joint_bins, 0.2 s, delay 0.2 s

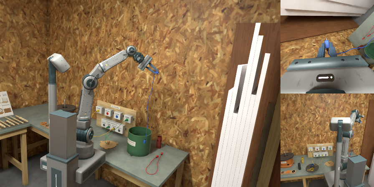R joints -8 -2 -56 58 -19 69 104, 316 -411 748, 30 -77 -56, -26 50 -83, 14. Torso joints 479. Base. Camera -1053 -821 892, 91 34 -22, 37 -93 8

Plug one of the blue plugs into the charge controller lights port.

128 128 128 128 128 128 128 0 128 128 128 128
